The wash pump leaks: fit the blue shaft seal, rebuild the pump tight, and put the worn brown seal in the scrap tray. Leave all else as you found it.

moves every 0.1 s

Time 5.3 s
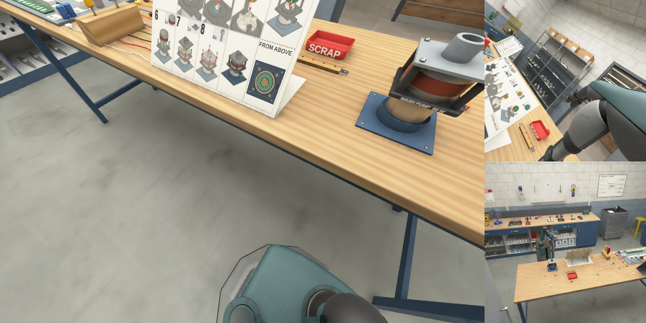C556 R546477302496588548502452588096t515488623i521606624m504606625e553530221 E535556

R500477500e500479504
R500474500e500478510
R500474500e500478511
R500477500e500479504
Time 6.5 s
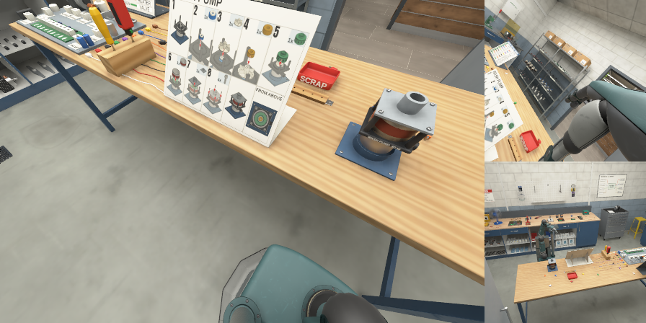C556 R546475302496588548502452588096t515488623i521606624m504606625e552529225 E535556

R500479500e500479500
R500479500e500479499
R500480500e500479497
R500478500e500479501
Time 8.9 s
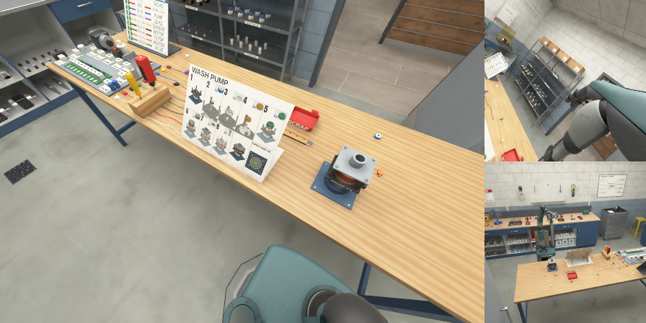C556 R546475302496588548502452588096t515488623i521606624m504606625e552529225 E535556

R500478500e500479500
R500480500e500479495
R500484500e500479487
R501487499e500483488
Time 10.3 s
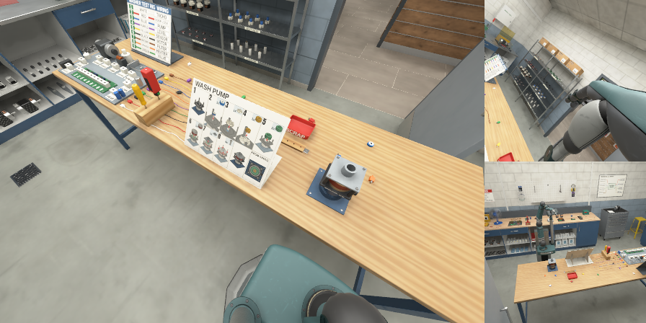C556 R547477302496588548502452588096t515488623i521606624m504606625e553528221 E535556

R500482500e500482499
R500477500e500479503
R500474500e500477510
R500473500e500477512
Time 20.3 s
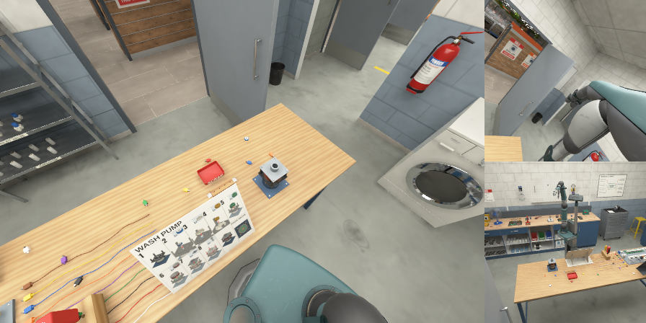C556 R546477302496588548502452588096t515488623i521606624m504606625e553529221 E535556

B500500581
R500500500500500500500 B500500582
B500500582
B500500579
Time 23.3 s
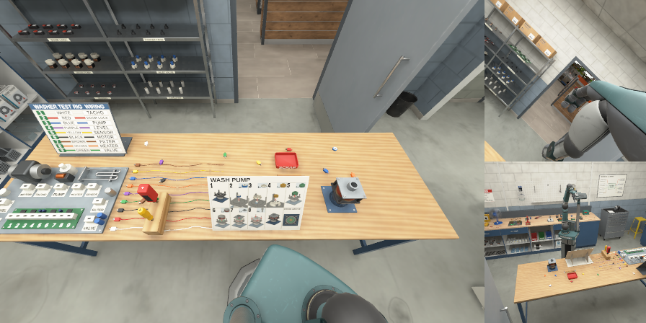C556 R536485321494590543487457589071t515504624i524588626m506591625e553528229 E535556

R469523542497492498500t500505500i500499500m500498500
R468525540497492498500t500513500i500495500m500494500
R467526538498492498500t500505500i500498500m500497500
R465527536498492498500t500497500i500501500m501500500
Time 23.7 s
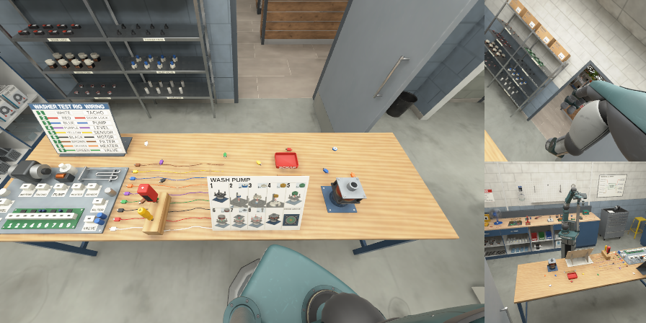C556 R523496338493592538476462589059t515512624i524585626m506586625e551528238 E535556

R463528533498492497500
R462530531498492497500
R461531528498492498500
R461531525498492498500
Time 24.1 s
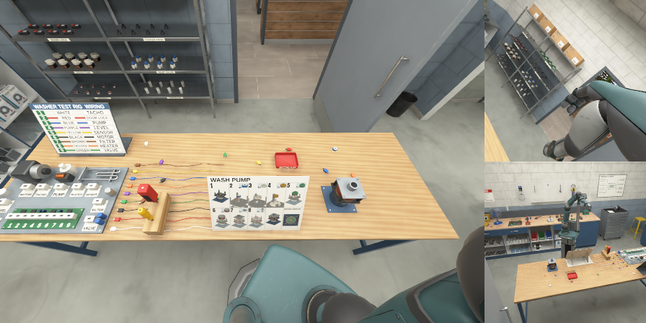C556 R508509351493594534464466587067t515506624i524588626m507588625e547529247 E535556

R460532523498492498500
R459534521498492497500
R458535518498492497500
R458535516498492498500
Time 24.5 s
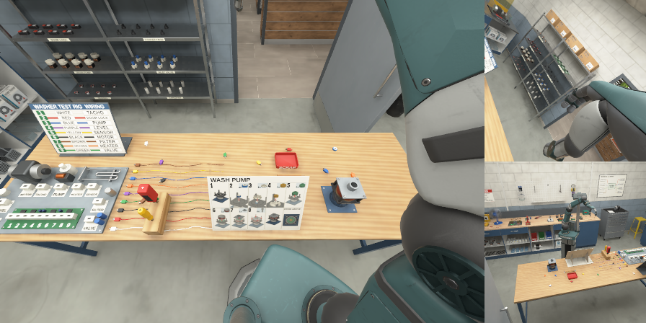C556 R491524360494595529452471583067t515506624i524588626m507588625e542532254 E535556

R458535513498493498500
R458536511498493498500
R458538509498492497500
R457539507499492497500
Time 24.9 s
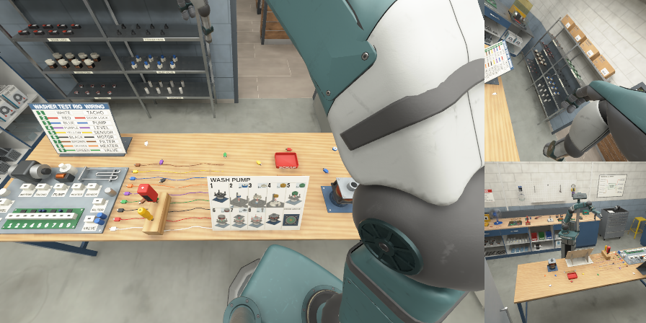C556 R473540365495596526442476578067t515506624i524588626m507588625e536535261 E535556

R458538505499493498500
R459538502499493498500
R459539499499492497500
R459540498498492497500
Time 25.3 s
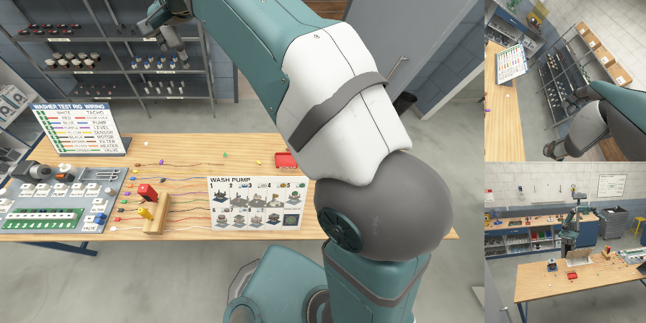C556 R456556365496597524433480572067t515506624i524588626m507588625e529538265 E535556

R460541496498493497500
R460541494499493498500
R462541491499493498500
R463541489499493497500
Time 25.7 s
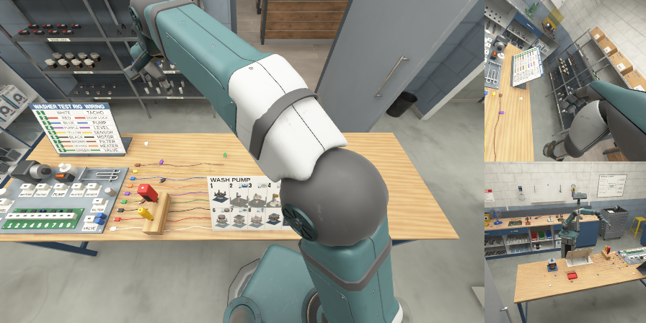C556 R442572364498598521426484566067t515506624i524588626m507588625e522543269 E535556

R463542488499493497500
R464542487499493498500
R465543484499493497500
R466543481499492497500
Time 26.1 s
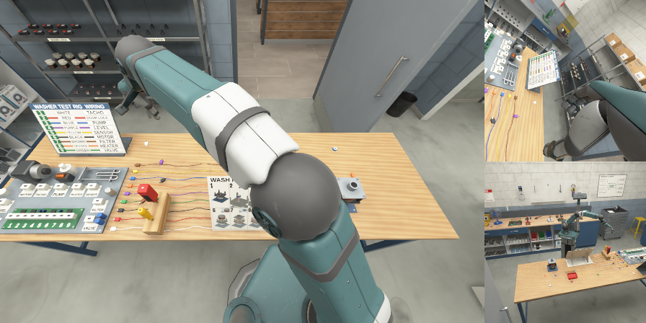C556 R425592357501598519418489556067t515506624i524588626m507588625e514548271 E535556

R468542481499493497500
R469542480499493498500
R470543478499493498500
R471544476500493497500
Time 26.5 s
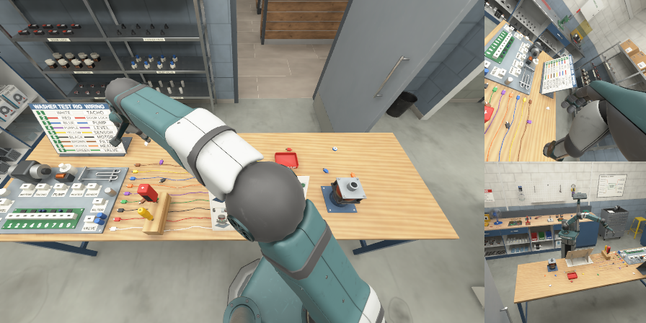C556 R413611349503598518412494548067t515506624i524588626m507588625e507553271 E535556

R473544474500492497500
R474544473499493497500
R476545474499493498500
R479546476500494498500
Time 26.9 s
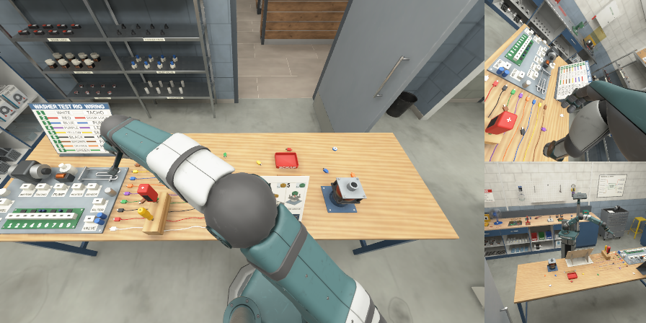C556 R402630338505598518408498538067t515506624i524588626m507588625e499559271 E535556

R483549479500495498500
R487551483499496498500
R491553488
R495552493500499500500
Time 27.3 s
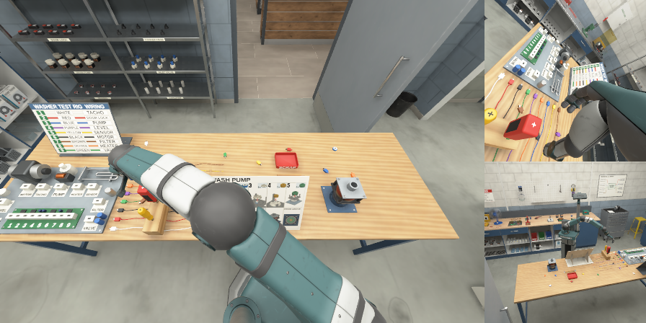C556 R398652332507598517406500534067t515506624i524588626m507588625e493567271 E535556

R498543497
R499531498
R500516499
R500506499
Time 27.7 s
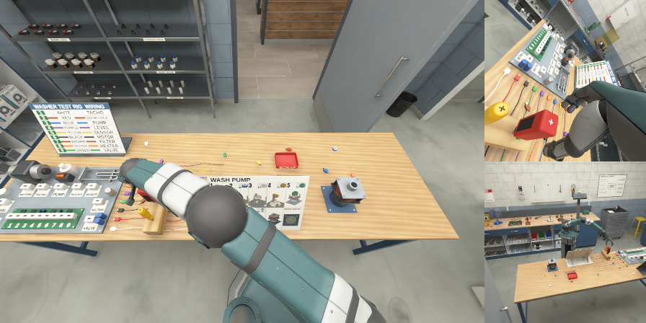C556 R397663332506598517406500533067t515506624i524588626m507588625e489573273 E535556

hold
hold
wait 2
R498505500
R496512500499501500500
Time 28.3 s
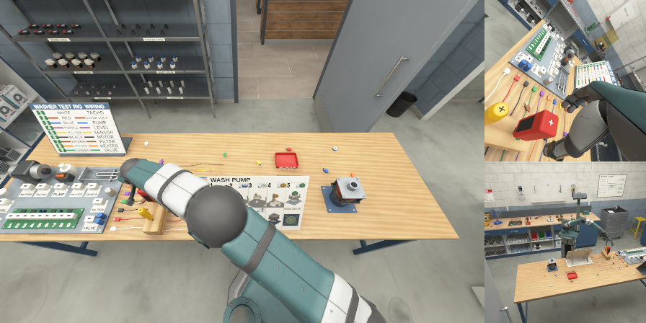C556 R397664332506598517406500533067t515506624i524588626m507588625e489574273 E535556

R496520500
R497525500499501501500
R499526500
R500526499500500500500
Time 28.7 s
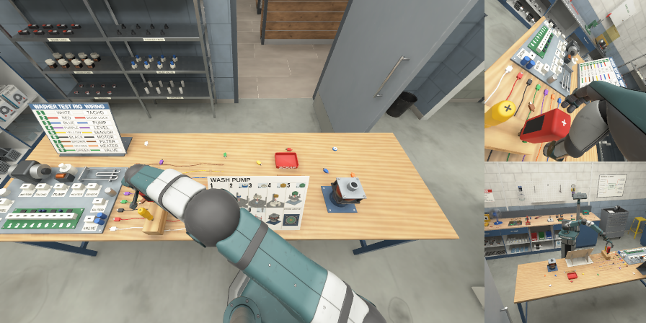C556 R395673332506599516406500535067t515506624i524588626m507588625e486580274 E535556

R501522499
R500517500
R500509500
hold
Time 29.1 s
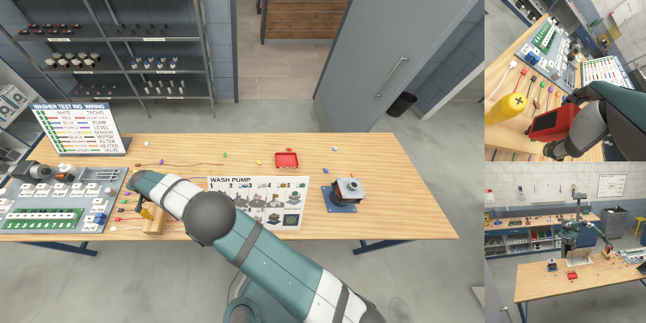C556 R395681332506599516406500534067t515506624i524588626m507588625e485584275 E535556

hold
hold
Rt503507500i498492500m497492500
Rt503522500i498483500m497485501
Rt502529500i500484501m497484500
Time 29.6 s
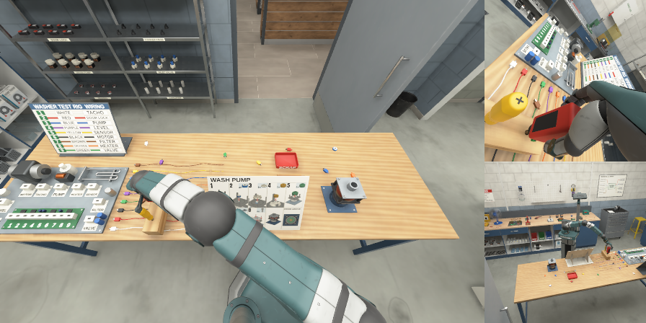C556 R395681332506599516406500534053t517513625i522580626m504581626e485584275 E535556

Rt502533496i500478496m500479494
Rt501537490i499478494m501479493
Rt499538489i499478494
Rt497539489i499479493
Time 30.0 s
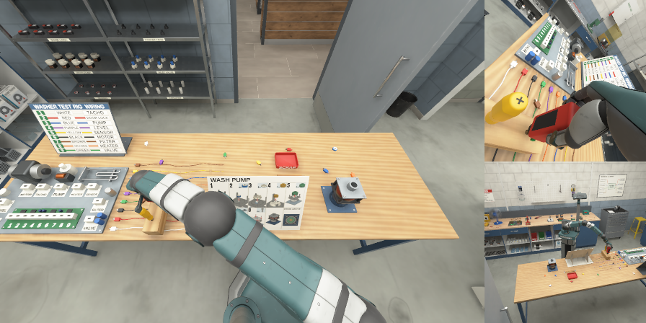C556 R395681332506599516406501534039t518520626i523572626m503577626e485584275 E535556

Rt496539488i498479493
hold
Rt501539489i497480494m500481494
hold
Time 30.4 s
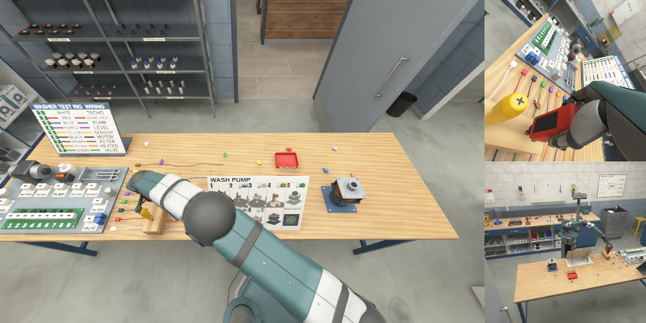C556 R395681332506599516406500534039t513520626i524570625m503577626e485584275 E535556

hold
hold
hold
R501500502
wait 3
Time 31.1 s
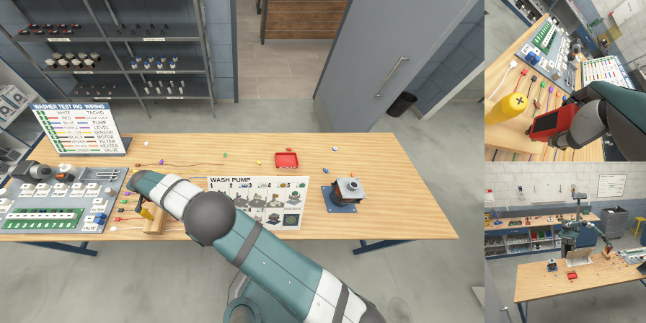C556 R395681332506599516406501535039t513520626i524570625m503577626e485585275 E535556

R501490501
R501479501
R500472501
R501470501
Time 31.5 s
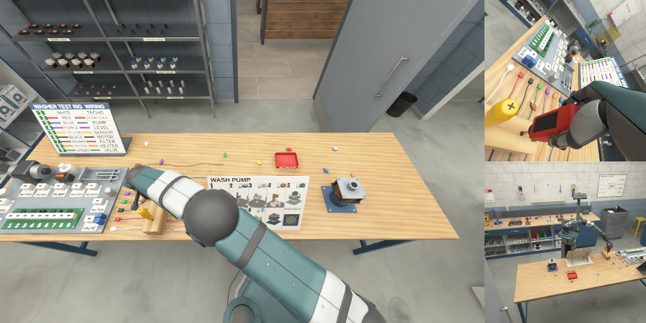C556 R395673332506599516406500535039t513520627i524570625m503577626e486581274 E535556

R501472501
R501472501
R503469503500501500500
R508468507
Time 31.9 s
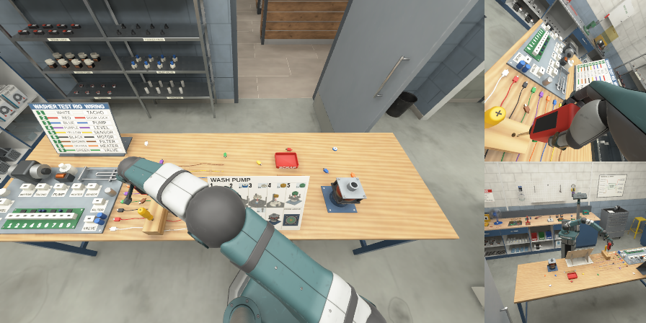C556 R396661333506599516406500535039t513520627i524570625m503577626e489574273 E535556

R519475516500503500500
R529485524500506500500
R538493531500508500500
R544498533500508500500
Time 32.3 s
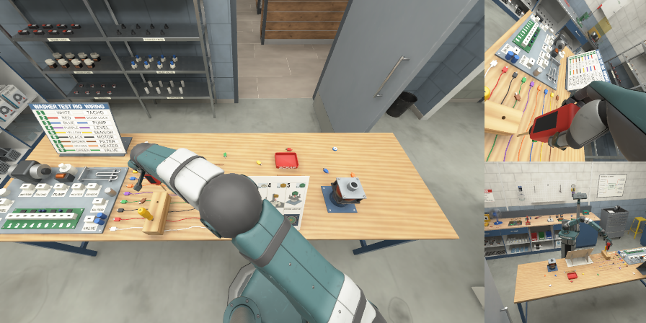C556 R409655343507599515410500543039t513520627i524570625m503577626e495568275 E535556

R547499533500508500500
R548500532500509500500
R549500530500509500500
R551500529500509500500
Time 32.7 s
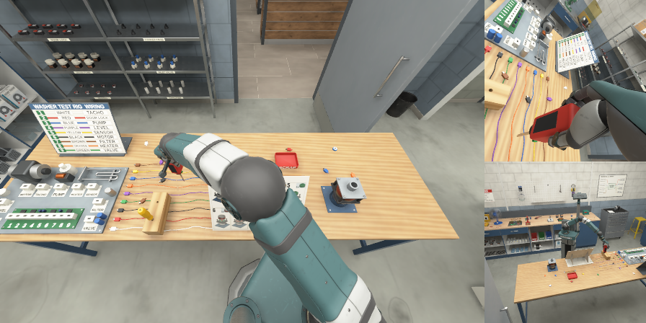C556 R429656356509599514416500555039t513520627i524570625m503577626e504562280 E535556

R552500527500509500500
R552499525500509500500
R553499523500509499500
R555499522500509499500
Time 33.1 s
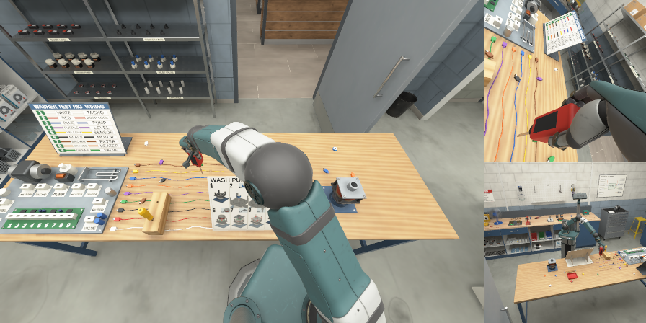C556 R451656366511599513424500565039t513520627i524570625m503577626e513558283 E535556

R556500520500509500500
R556500517500509500500
R557500515500509500500
R557500513500509500500
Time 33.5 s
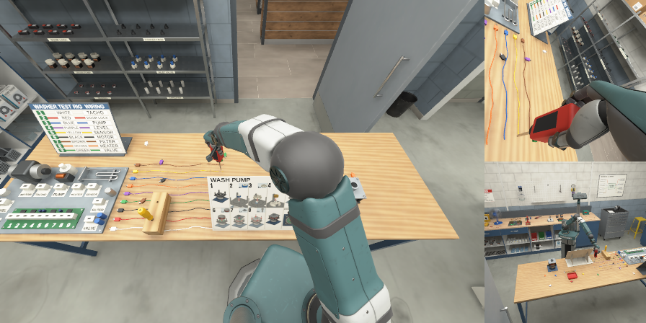C556 R474657373512599511434500575039t513520627i524570625m503577626e522554285 E535556

R558500511500510500500
R558499509500510500500
R558499507500509499500
R558500505500509499500
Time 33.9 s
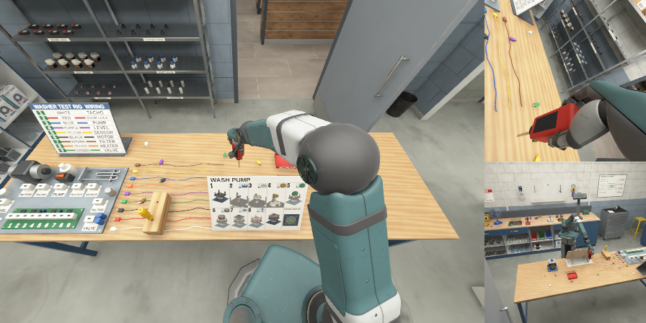C556 R497657376514599510445500584039t513520627i524570625m503577626e531550285 E535556

R559500502500510500500
R559500500500511500500
R559500497500510500500
R559500495500510499500
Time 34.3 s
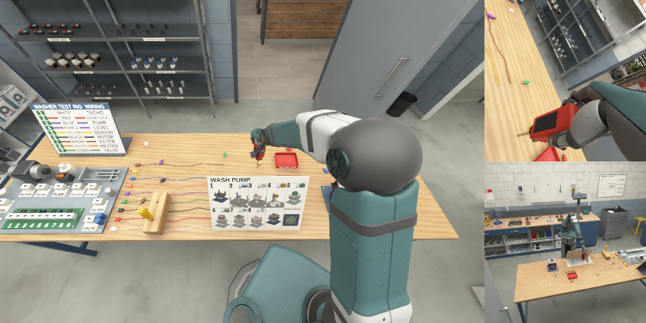C556 R521658376515599508459499591039t513520627i524570625m503577626e541547283 E535556

R558500492500510499500
R558500490500511500500
R558500487500511500500
R557500485500511500500
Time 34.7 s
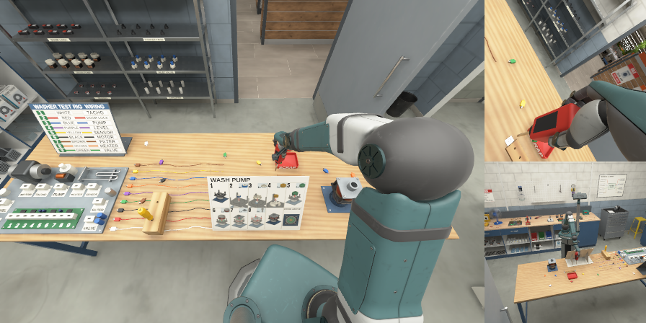C556 R542658372516599506472499596039t513520627i524570625m503577626e549543280 E535556

R556500482499511499500
R556500479499511499500
R555500477500511499500
R554501474500512500500
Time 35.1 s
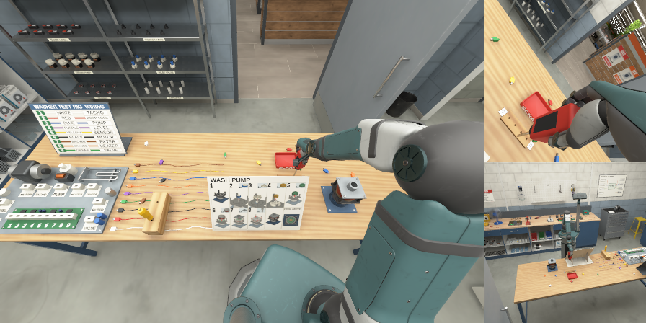C556 R567659362517599502490499599039t513520627i524570625m503577626e557541276 E535556

R553501472500512500500
R551500470500512499500
R550500467500512499500
R548500464499512500500
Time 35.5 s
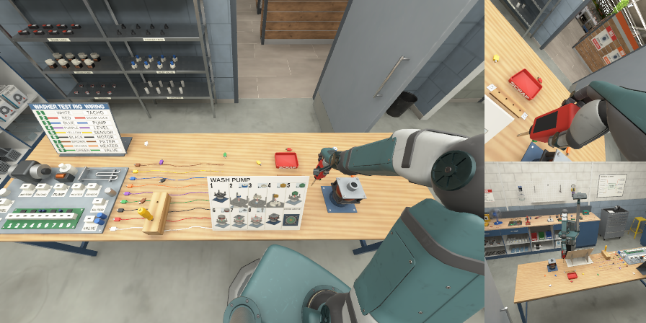C556 R587660349517599500508499600039t513520627i524570625m503577626e563538270 E535556

R546501462499512500500
R544501460500513500500
R542500457500513499500
R539500456500513499500
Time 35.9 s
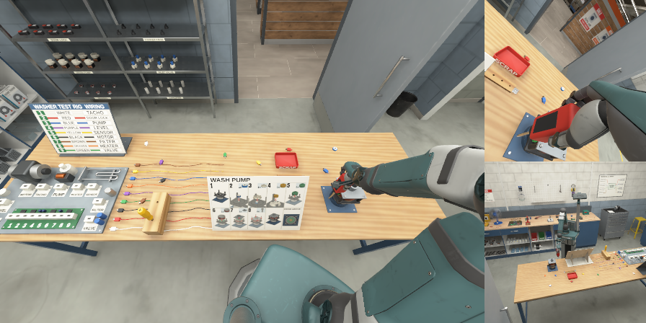C556 R604660333517599496526499596039t513520627i524570625m503577626e568536263 E535556

R533502459499511500500
R526507465499510500500
R518517476500507499500
R511526485500504499500
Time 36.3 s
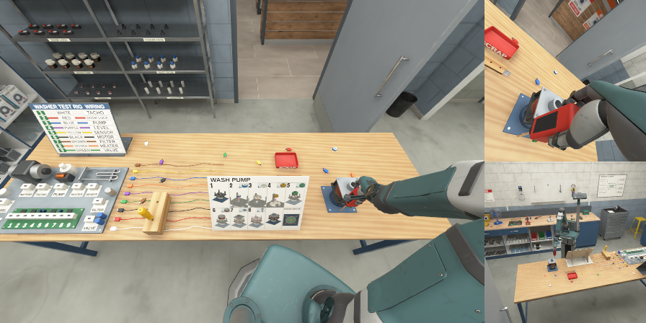C556 R613666321516599495538499592039t513520627i524570625m503577626e572535260 E535556

R506527493
R503522497
R501511499
R500503499
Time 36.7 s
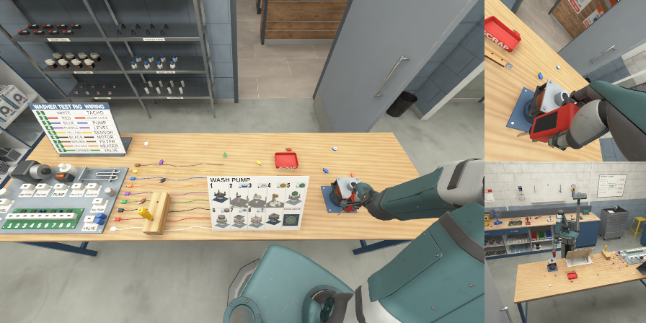C556 R614673319516598494539499592039t513520627i524570625m503577626e578540267 E535556

hold
hold
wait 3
R500498499
hold
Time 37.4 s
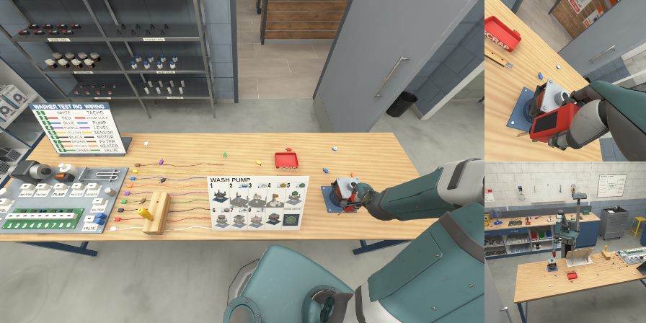C556 R614673319516598494539499592039t513520627i524570625m503577626e578540267 E535556

hold
hold
R498499504500501502500
R497499509
R498498510501500502500
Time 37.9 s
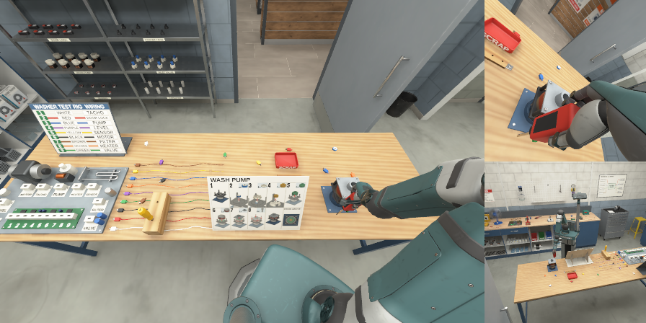C556 R613673321515599494540500592039t513520627i524570625m503577626e577540267 E535556

R499498509
R499499508500499500500
R500499508
R501499509501499500500
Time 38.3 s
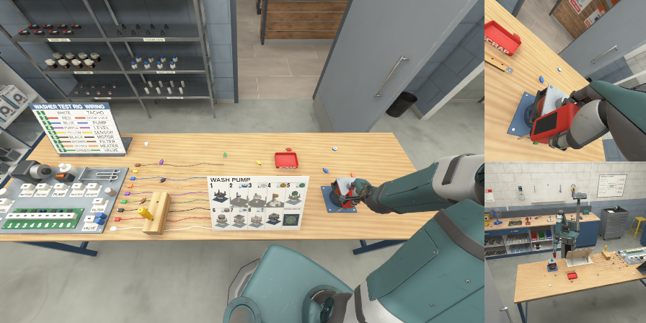C556 R613673324514599494539500592039t512519627i524570625m503577626e577541269 E535556

R500499510501499500500
hold
R500498501
R500498493501501500500
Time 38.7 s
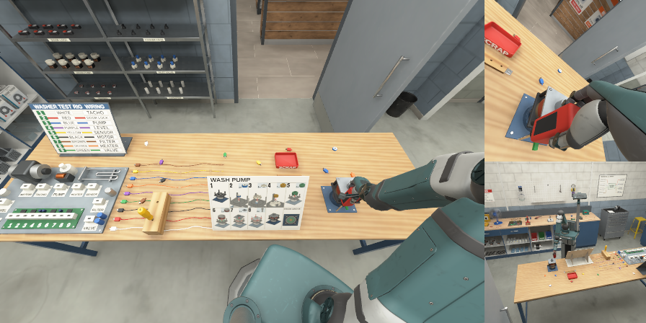C556 R613673326514599494538500592039t512519627i524570625m503577626e578541270 E535556

R499497487501502500500
R498490487
R500480494
R500469499500500500500
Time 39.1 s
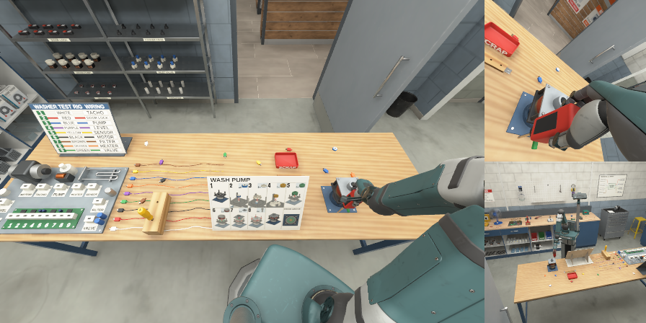C556 R613669322514599495540499592039t512520627i524570625m503577626e575538265 E535556

R501460502
R501455504
R502455507500499500500
R504459513
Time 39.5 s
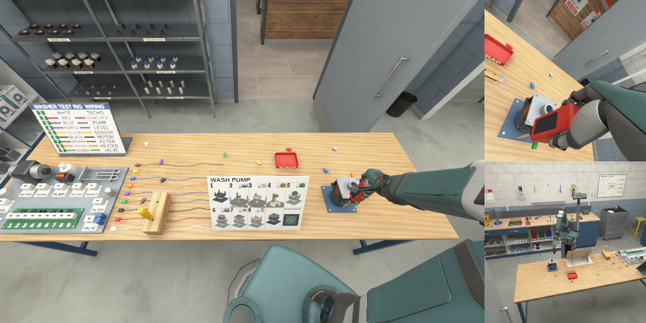C556 R613652324514599495539499592039t512520627i524570625m503577626e566532252 E535556

R506464519500498500500
R507475522
R506486521500498500500
R504494513
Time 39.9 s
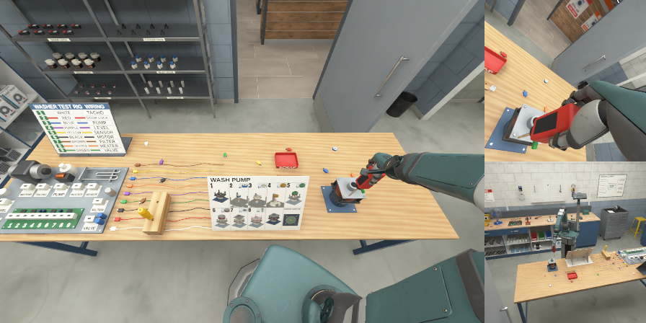C556 R616641332514599495537500593039t512520627i524570625m503577626e565531251 E535556

hold
R500499500
hold
hold
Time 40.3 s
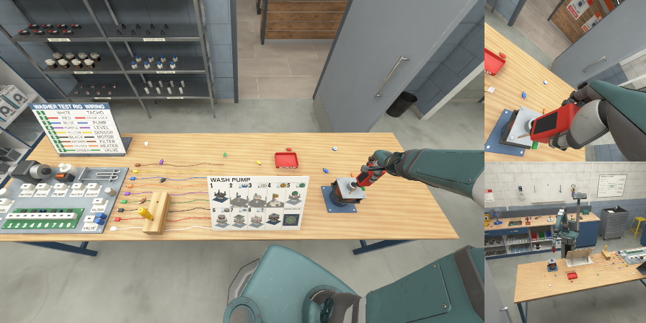C556 R616641333514599495537500593039t512520627i524570625m503577626e565531251 E535556

hold
R498505499501501501500
R497511498501503502500
R498513499
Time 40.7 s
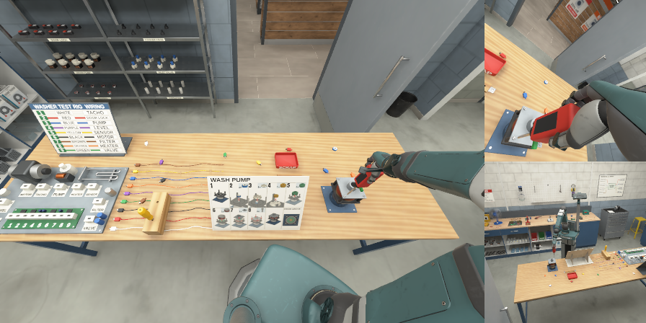C556 R616643333513599495539499592039t512520627i524570625m503577626e566532253 E535556

R499511500
R500509499
R500507499
R500506500
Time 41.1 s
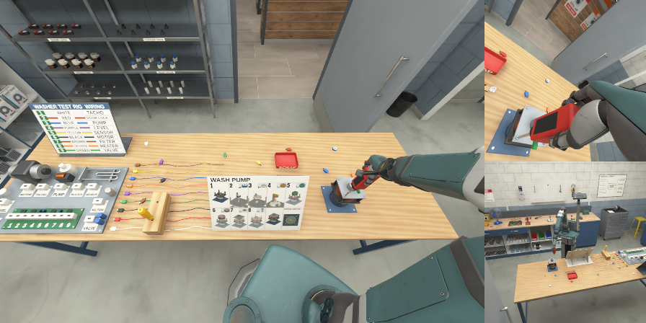C556 R616647333512599496539499592039t512520627i524570625m503577626e567533255 E535556

R499508500500500500500
R500508500
hold
hold
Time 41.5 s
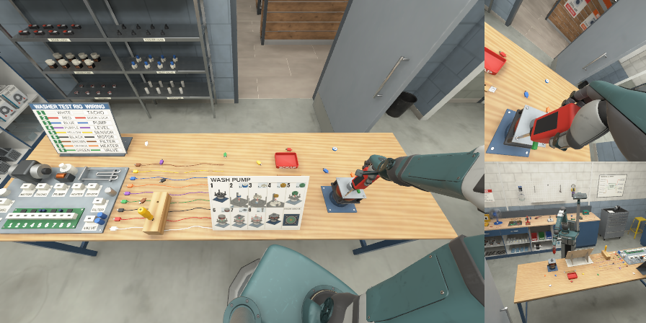C556 R616647334512599496539499592039t511520626i524570625m503577626e568533256 E535556

hold
hold
hold
R499508500
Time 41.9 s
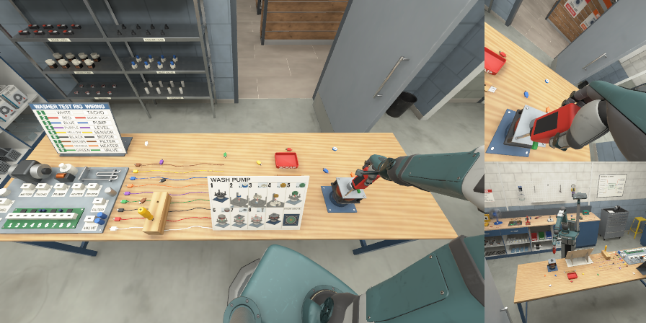C556 R616647334512599496539499592039t511520626i524570625m503577626e568533256 E535556

hold
hold
R499508499
hold
